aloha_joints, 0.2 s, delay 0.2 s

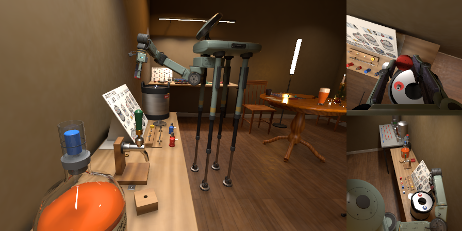R joints 36 113 -70 95 -71 96 59, 713 167 319, 18 11 -98, 13 -99 -9, 41. Torso joints 611. Base. Camera 720 1392 403, -20 -93 -29, -98 21 3
[0.626, 1.978, -1.217, 1.665, -1.238, 1.677, 1.034, 0.34, 0.611, 0.000, 0.000, 0.000]

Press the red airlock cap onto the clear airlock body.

[0.514, 1.996, -1.149, 1.721, -1.270, 1.671, 1.513, 0.28, 0.612, 0.000, 0.000, 0.000]
